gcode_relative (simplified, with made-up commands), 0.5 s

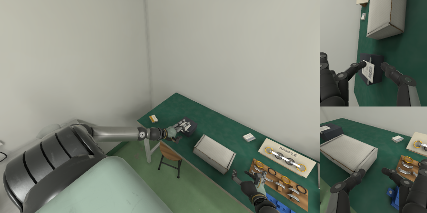R 588 -104 952, 74 43 -51, 55 -83 10, 38, tips 0 -29 145, 23 103 129, 0 27 147, -23 103 129. L 583 274 954, 79 -37 -48, -53 -1 -85, 34, tips 0 27 145, 23 -102 130, 0 -25 146, -23 -97 134. Base. Camera 116 56 1655, 55 49 -67, 67 -75 0

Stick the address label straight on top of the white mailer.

T1 G91 G1 X0.3 Y0.2 Z-0.2 A0.0 B0.0 C0.0 S37.6
T2 G91 G1 X-0.4 Y44.7 Z-17.6 A2.2 B-9.3 C1.6 S34.5
T2 M100 (ring) 0.0 -0.8 -1.4
